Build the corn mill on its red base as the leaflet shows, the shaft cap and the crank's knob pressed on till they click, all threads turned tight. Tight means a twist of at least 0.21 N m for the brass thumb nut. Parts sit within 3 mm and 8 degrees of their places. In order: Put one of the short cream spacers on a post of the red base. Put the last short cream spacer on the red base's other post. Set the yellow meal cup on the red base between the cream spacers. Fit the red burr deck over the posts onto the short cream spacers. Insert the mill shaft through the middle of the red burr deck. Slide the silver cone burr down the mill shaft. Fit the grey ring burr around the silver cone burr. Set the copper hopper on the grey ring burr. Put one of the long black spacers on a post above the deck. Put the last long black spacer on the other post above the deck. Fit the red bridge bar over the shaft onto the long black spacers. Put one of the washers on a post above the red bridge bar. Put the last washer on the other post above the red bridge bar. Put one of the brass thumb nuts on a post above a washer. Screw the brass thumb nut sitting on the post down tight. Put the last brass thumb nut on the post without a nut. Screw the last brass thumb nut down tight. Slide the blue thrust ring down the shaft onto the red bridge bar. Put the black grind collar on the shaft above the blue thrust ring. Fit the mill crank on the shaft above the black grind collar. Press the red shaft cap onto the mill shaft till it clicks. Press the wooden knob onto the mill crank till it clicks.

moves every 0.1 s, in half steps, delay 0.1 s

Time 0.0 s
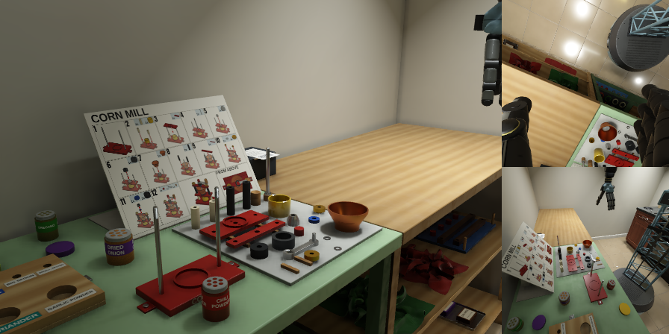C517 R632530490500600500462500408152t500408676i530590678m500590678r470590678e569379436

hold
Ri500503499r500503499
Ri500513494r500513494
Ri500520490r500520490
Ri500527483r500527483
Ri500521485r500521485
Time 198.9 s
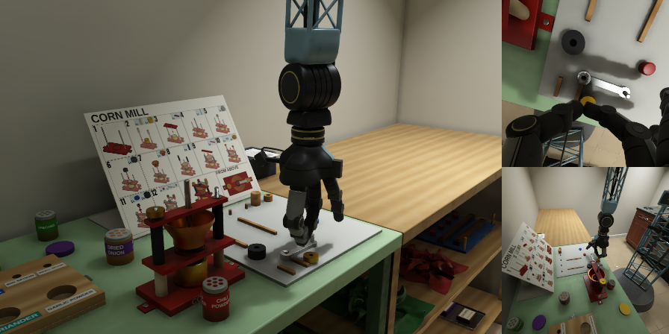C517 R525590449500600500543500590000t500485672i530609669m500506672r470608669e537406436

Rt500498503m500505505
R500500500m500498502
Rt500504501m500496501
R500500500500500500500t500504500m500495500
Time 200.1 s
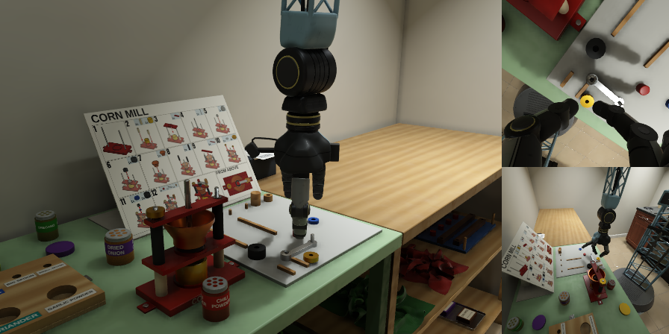C517 R525586449500600500511500599023t500476676i530624657m500523678r470624657e538402434

R522534501500470500500t500494500
R515532499500480500500
R506522500500490500500
hold
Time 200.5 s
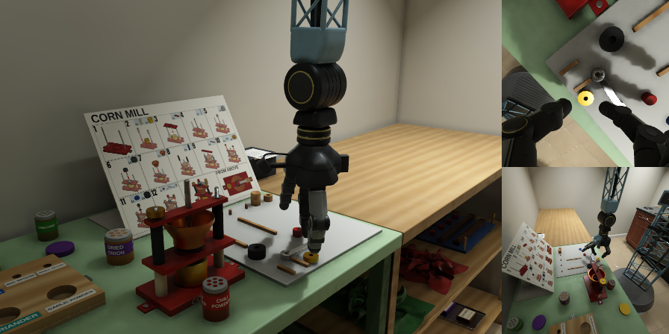C517 R529592449500600500490500599040t500467676i530624657m500531678r470624657e539408439

R502502499
hold
hold
R500516500
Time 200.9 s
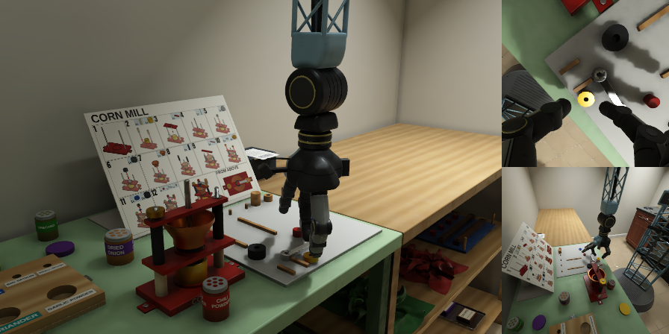C517 R530593449500600500488500599041t500467676i530624657m500531678r470624657e539409439

R500532500
R500540500
R500532500
R500518500
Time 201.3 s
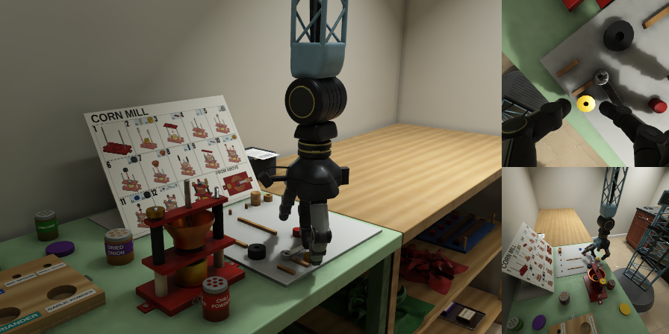C517 R530598449500600500488500599041t500467676i530624657m500531678r470624657e537414441

hold
hold
Rt500502500m500499500
Rt500505500m500495500
Rt500505500
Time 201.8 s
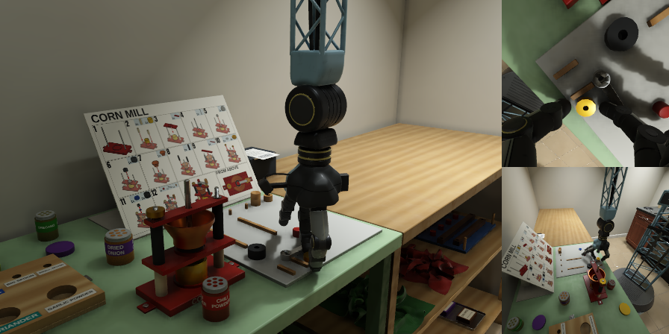C517 R530600449500600500488500599040t500467676i530624657m500531678r470624657e536416441

Rt500505500
Rt500505500m500496500
Rt500501500m500496500
Rm500496501
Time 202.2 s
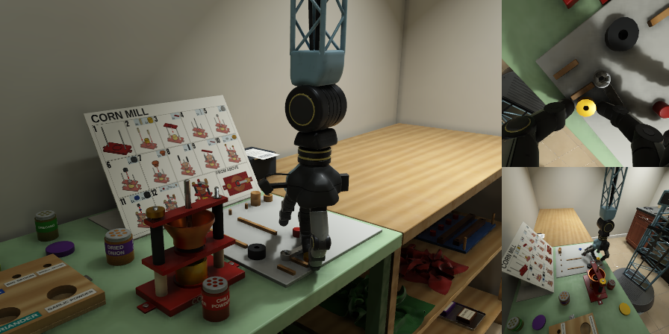C517 R530600449500600500488500599031t500472676i530624657m500526678r470624657e536416441

Rm500496500
Rt500500499m500495500
Rm500495500
Rm500495500
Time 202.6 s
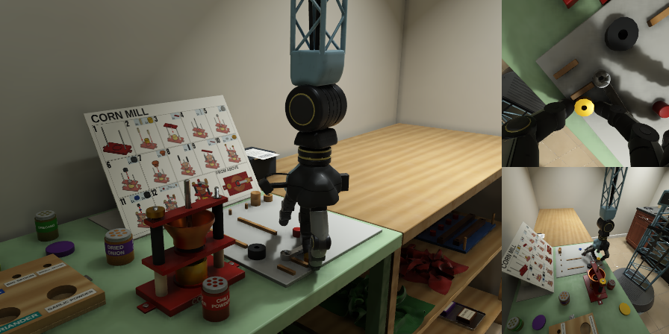C517 R530600449500600500488500599027t500472676i530624657m500522678r470624657e537416441

Rt500504499i500500501m500496499
Rt500510498i500496504m500489496r500496503
Rt500515496i500493506m500481492r500493506
R500498500t500515495i500493506m500480491r500493506
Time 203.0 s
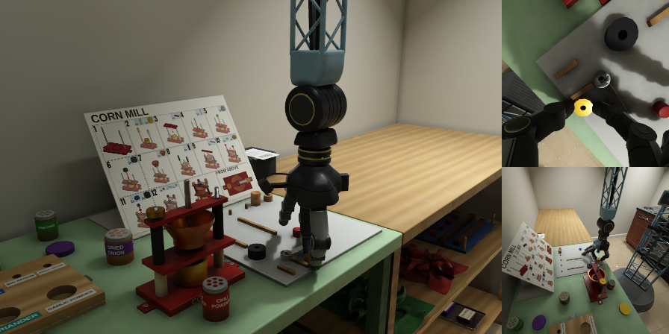C517 R530600449500600500488500599024t500472676i530624658m500519678r470623658e536416441

R500482500t500515495i500492506m500479491r500492506
R496460500500496500500i500492506r500492506
R480434497500482500500i500492506r500492506
R460420496500466500500i500492505r500492505
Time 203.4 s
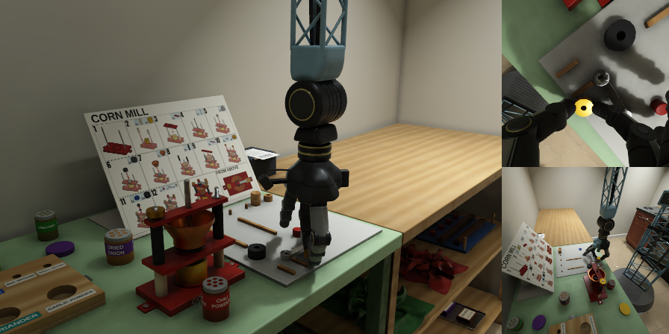C517 R530597449500600500488500599022t500474675i530614666m500519678r470614666e538413440

R441418492500452500500i500492505r500492505
R430424490500442500500i500492504
R424426490499436498500i500492504r500494503
R424428490499436498500
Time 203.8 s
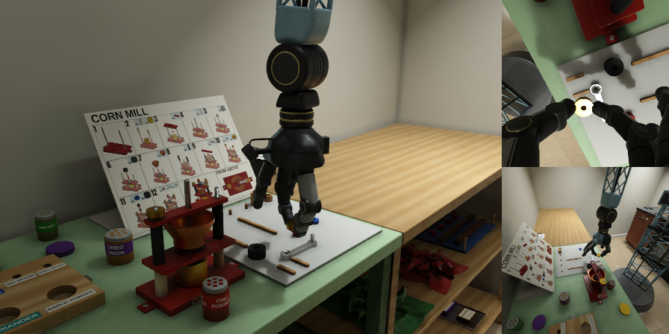C517 R519581447499600500458500591022t500474675i530604672m500519678r470605672e539399432

R424426490500436500500i500493503r500495502
R424428490500436500500r500495502
R424426492500436500500e530466495
R424430492500438500500r500496502
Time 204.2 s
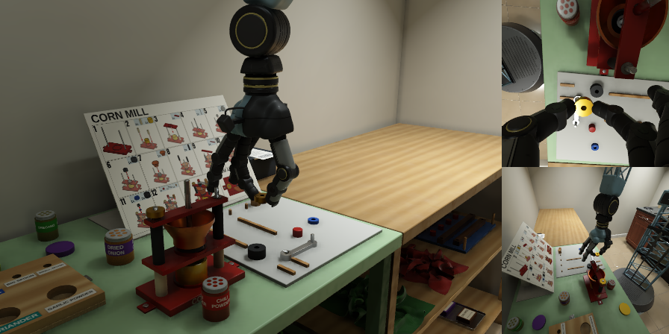C517 R504567445500600500423500563022t500474675i530596675m500519678r470598675e541390426

R431436494500442500500
R437450491498448501500
R452478492498462501500
R469504497498474501500
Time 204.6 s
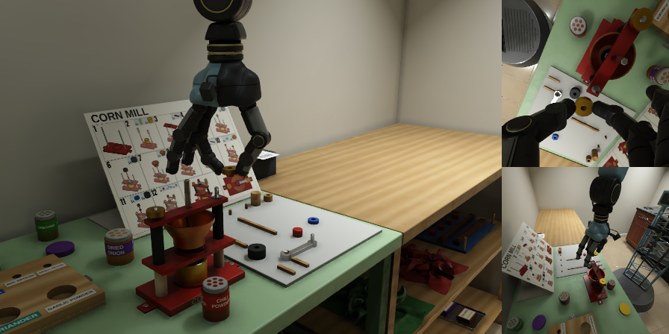C517 R490554444500600500404500527022t500474675i530595676m500519678r470594676e546385427

R487514499
hold
hold
hold
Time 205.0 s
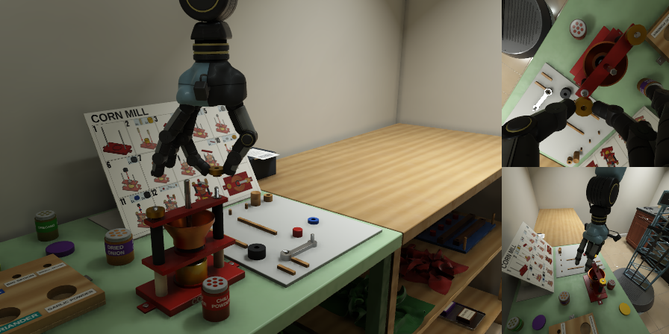C517 R486555443500600499401500516022t500474675i530595676m500519678r470594677e545388428

hold
R497512499
R497524497
R497528497
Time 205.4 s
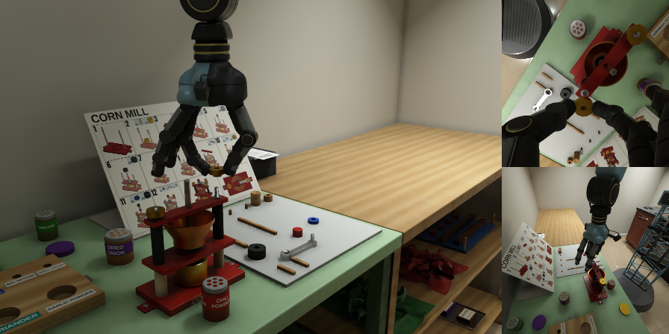C517 R486555443500600500401500516022t500474675i530595676m500519678r470594677e545388428

R496522501
R500516500
R502512499
R500506500
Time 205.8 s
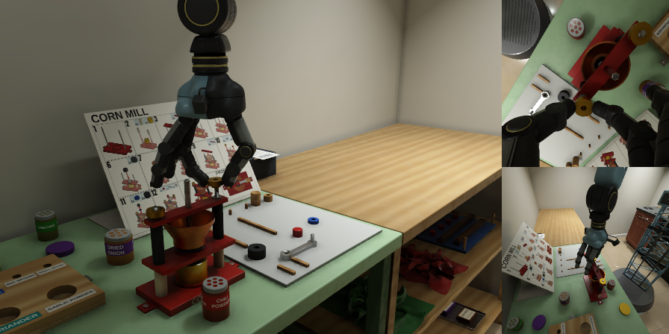C517 R485560443500600499401500516022t500474675i530595676m500519678r470594677e542392429

R500502500
hold
hold
R500504500
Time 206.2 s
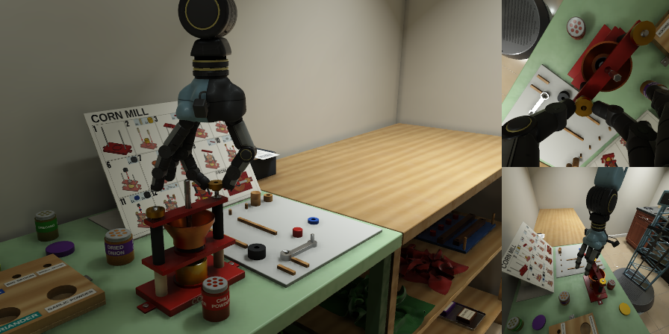C517 R485561443500600499401500516022t500474675i530595676m500519678r470594677e542392429

R500508500
R500510500
R500510500500502500500
R500506500500522500500
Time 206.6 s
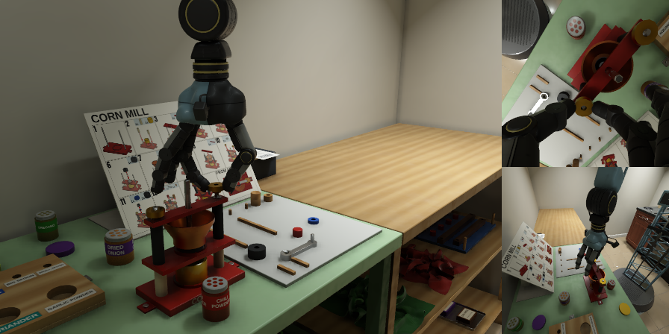C517 R485563443500600499401500516022t500474675i530595676m500519678r470594677e541393429

R500502500500544500500
R500498500502556499500
R500500500502558499500
R500500500500558500500
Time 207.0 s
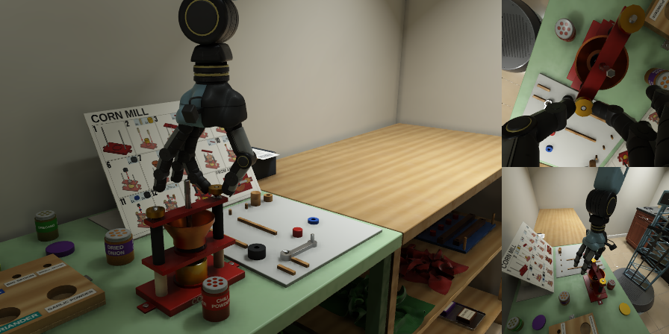C517 R485564443500600500408500539022t500474675i530595676m500519677r470594677e538393426

R500498500500554500500
R498498501500536500500
hold
hold
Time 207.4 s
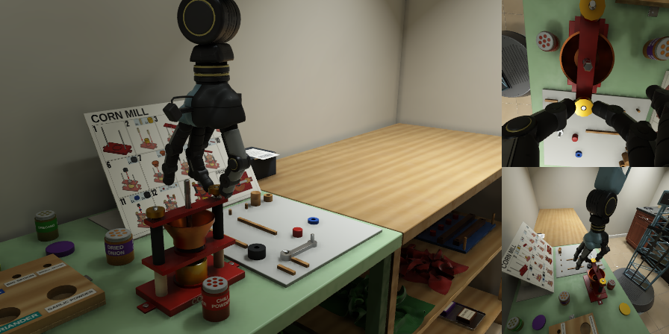C517 R485564443500600500427500569022t500474675i530595676m500519677r470594677e535392422

hold
Rt500507498m500489496
Rt500501500m500499500
Rt500499500m500501500
R500500500
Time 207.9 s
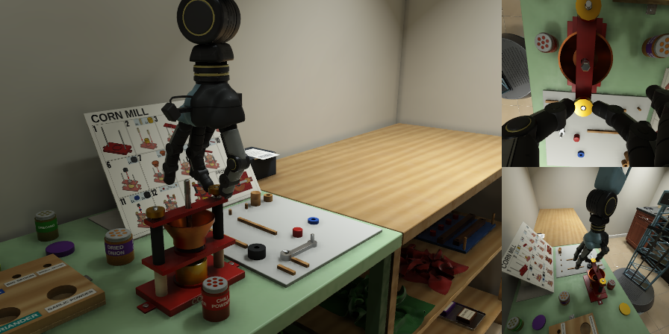C517 R485563443500600500428500570025t500472676i530595676m500520678r470594677e535392422

Rt500500499m500501500
Rt500500499m500501500
Rt500497500m500504500
Rt500497500m500503500
hold
Rt500499500i500512494m500503500r500513493
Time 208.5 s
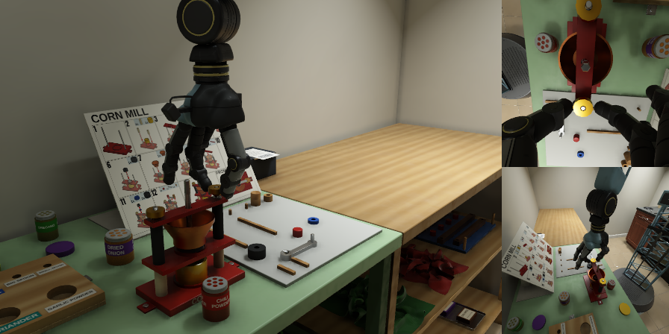C517 R485564443500600500428500569031t500469676i530595676m500524678r470594677e535392422

Rt500501500i500517491m500503500r500519489
Rt500502500i500517490m500503500r500520488
R495502491i500516489r500517488
R485506478i500513490r500512491
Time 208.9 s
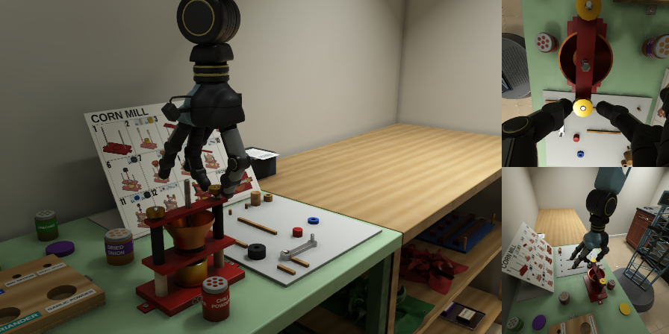C517 R485564443500600500428500569034t500470676i530612667m500527678r470614665e535392422

R490508467i500510493r500508494
R510504464
R524500478i500502498r500502498
R519498506
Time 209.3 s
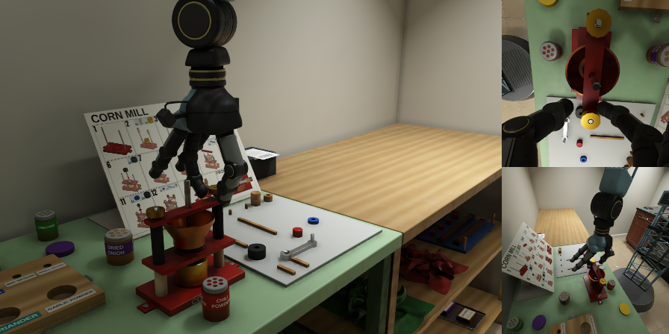C517 R485565437500600500428500569034t500470676i530624658m500527678r470624658e532392419

R514502525i500502498e515504524
R520502535i500503497m500496499
R532500529m500495499
R538500516i500504496m500494499
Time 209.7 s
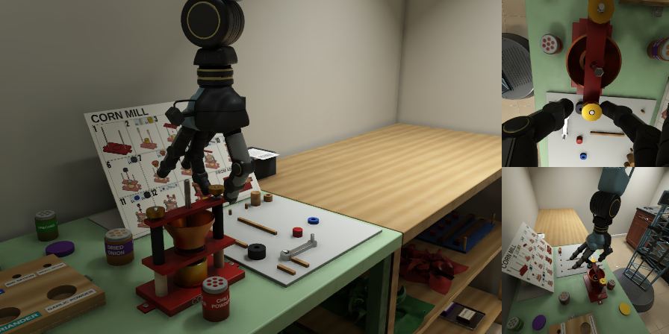C517 R488565441500600500428500569038t500470676i530621660m500532679r470625657e535391421

R516500520m500492498
R474502546m500491498
R453502545m500492498
R466502513m500499500
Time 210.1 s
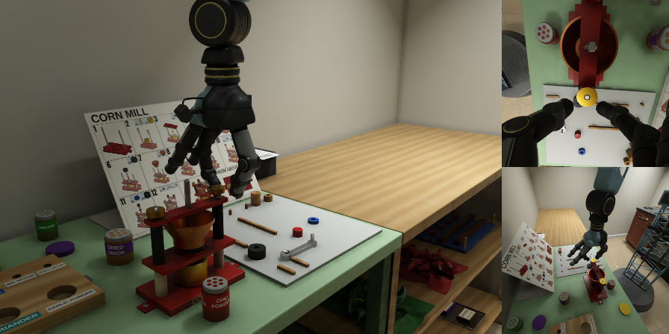C517 R488565448500600500428500569032t500470676i530621660m500525677r470625657e537392425

R482498475m500502501
R477498462m500503501
R465500468
R458502484t500506499
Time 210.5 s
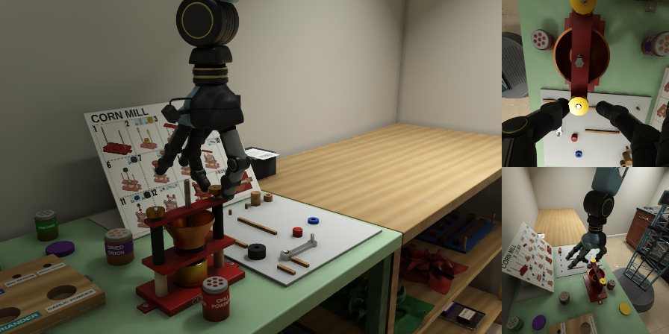C517 R484565444500600500428500569037t500466677i530621660m500526678r470625657e535394424

R482500481m500501500
R528500460t500509498
R551498460t500508498
R537498486t500502500
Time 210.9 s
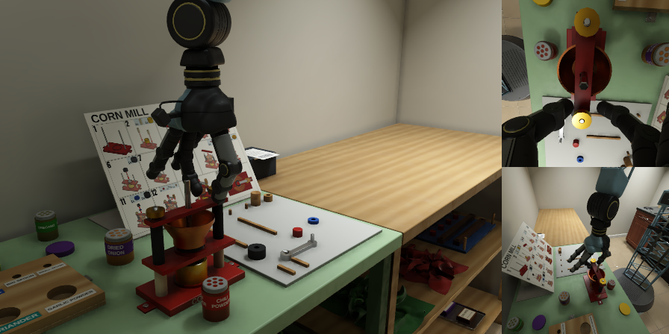C517 R484565438500600500428500569033t500471676i530621660m500527678r470625657e532393420

R517498522t500499500
R520502535t500497501
R530500529m500495499
R538500516m500494498
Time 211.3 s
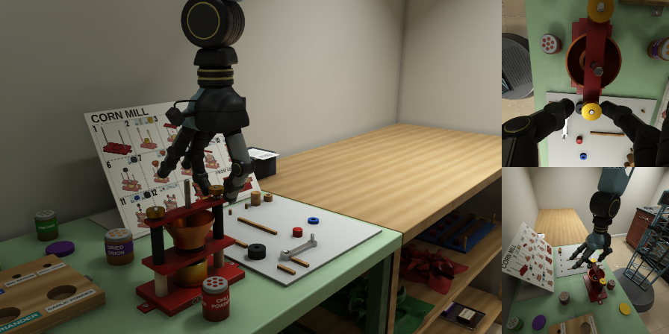C517 R488565441500600500428500569038t500471676i530621660m500532679r470625657e534391421

R514500520m500492498
R474502546m500490498
R453500545
R466500513m500500501e494514507
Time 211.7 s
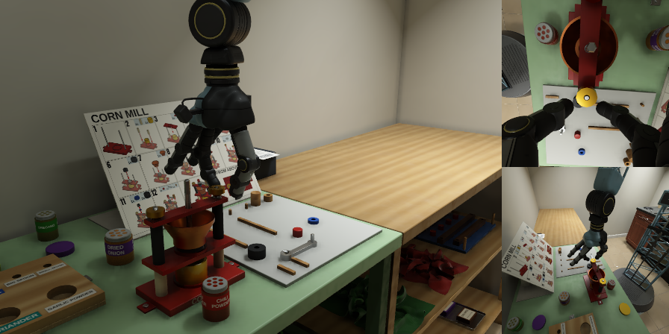C517 R488565448500600500428500569032t500470676i530621660m500525677r470625657e537392424

R482500475m500503501e489500489
R477498462t500503499
R464500466t500504499
R458500484t500506499
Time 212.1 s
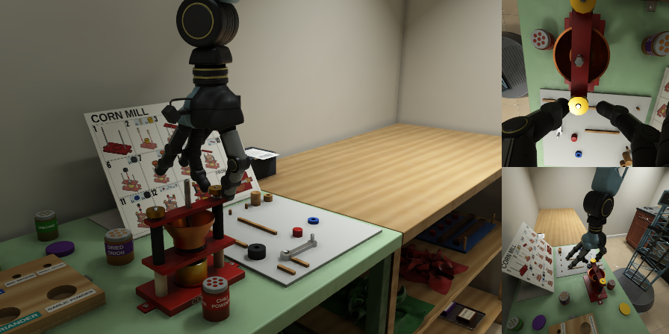C517 R484565445500600500428500569038t500465677i530621660m500527678r470625657e535394424

R482500481t500508498
R528500460t500509498
R551500460t500508498
R537498486t500502500
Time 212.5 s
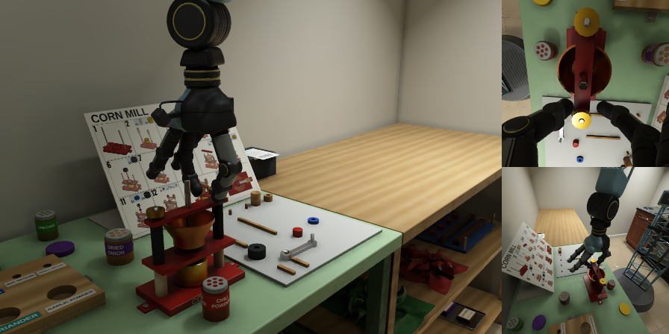C517 R484565439500600500428500569032t500472675i530621660m500527678r470625657e532393420

R517498522t500498501
R520502535
R532500529m500495498
R537500514t500499500m500494498
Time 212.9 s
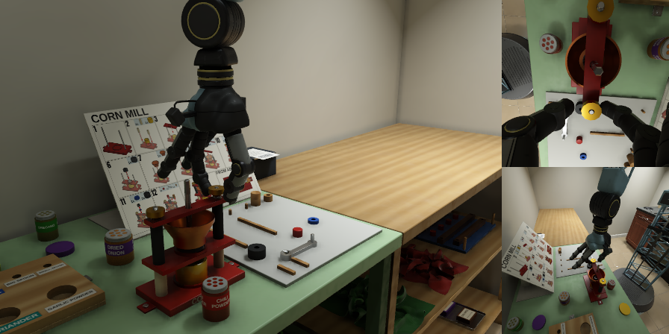C517 R488565442500600500428500569038t500471676i530621660m500532679r470625657e534392421

R529500504m500492498
R517500500m500490498
Rm500490498
R503500497m500490498
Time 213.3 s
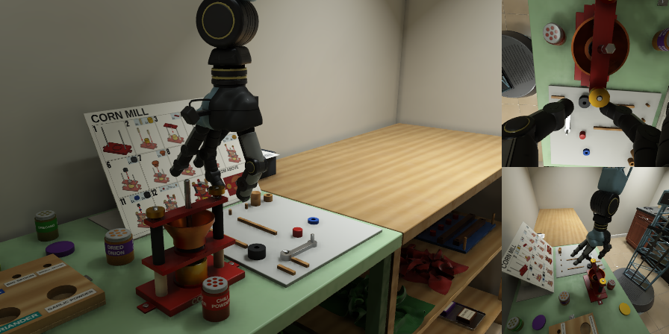C517 R493565443500600500428500569037t500471676i530621660m500531679r470625657e537391423

Rm500490497
hold
R497500499m500491497
R474500522
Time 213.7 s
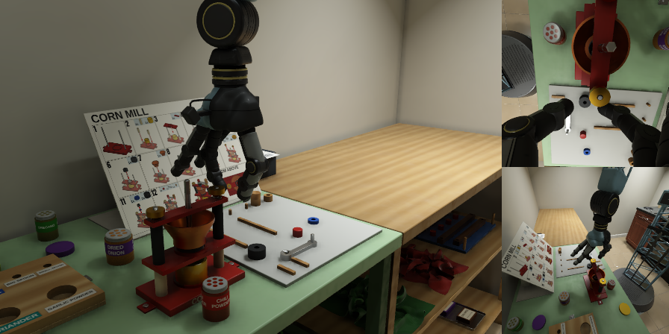C517 R493565443500600500428500569035t500471676i530621660m500528678r470625657e537391423

R447500547m500492498
R451500535
R473500497m500504502
R481498466m500506502
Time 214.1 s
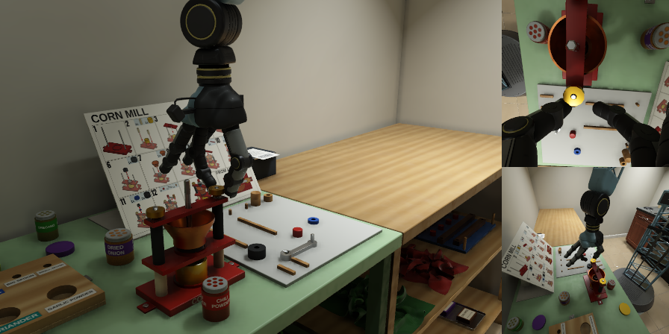C517 R486565449501600500428501569030t500467676i530621660m500521676r470625657e536394426

R470500460t500504499
R460502474t500505499m500503501
R464502488t500507498
R501500474t500508498
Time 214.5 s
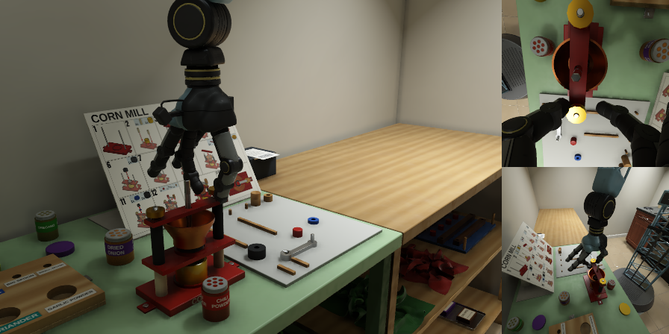C517 R481565443500600500428500569038t500465677i530621660m500526678r470625657e533394422

R543498454t500509498m500501500e506474483
R548498467t500506499
R527498503t500500501
R516502530t500498501
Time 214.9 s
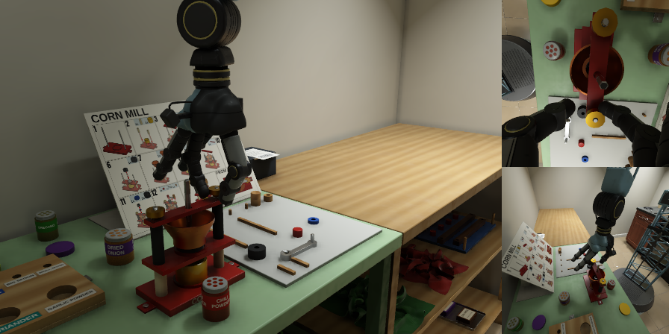C517 R486565437499600500428499569034t500473675i530621660m500531679r470625657e533391419

R524502536t500497501m500496499
R536500523t500498500m500495498
R535498513m500493498
R499500530m500492498
